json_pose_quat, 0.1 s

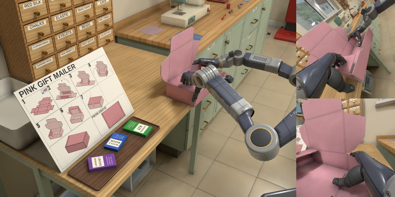R 698 -111 821, 25 73 -64, 92 2 39, 74, tips 31 8 125, 21 98 125, 4 97 126, -12 92 122, -27 93 108. L 613 111 877, 28 -18 -94, -57 76 -31, 76, tips 15 -1 125, 21 -92 125, 4 -93 125, -13 -93 122, -27 -91 108. Base. Camera 171 1157 1554, 45 -71 -54, -84 -54 0
{"right": {"position": [0.698, -0.111, 0.821], "rotation": [0.149, -0.576, -0.697, -0.400], "gripper": 0.074, "thumb": [0.031, 0.008, 0.125], "index": [0.021, 0.098, 0.125], "middle": [0.004, 0.097, 0.126], "ring": [-0.012, 0.092, 0.122], "little": [-0.027, 0.093, 0.108]}, "left": {"position": [0.613, 0.111, 0.877], "rotation": [0.102, -0.322, 0.932, -0.133], "gripper": 0.076, "thumb": [0.015, -0.001, 0.125], "index": [0.021, -0.092, 0.125], "middle": [0.004, -0.093, 0.125], "ring": [-0.013, -0.093, 0.122], "little": [-0.027, -0.091, 0.108]}, "base": [0.000, 0.000, 0.000]}

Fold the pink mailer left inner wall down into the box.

{"right": {"position": [0.695, -0.106, 0.804], "rotation": [0.142, -0.574, -0.705, -0.393], "gripper": 0.086, "thumb": [0.015, -0.003, 0.125], "index": [0.021, 0.096, 0.126], "middle": [0.004, 0.096, 0.126]}, "left": {"position": [0.621, 0.114, 0.875], "rotation": [0.092, -0.264, 0.951, -0.134], "gripper": 0.075, "index": [0.021, -0.090, 0.126], "middle": [0.004, -0.092, 0.125], "little": [-0.027, -0.094, 0.107]}}
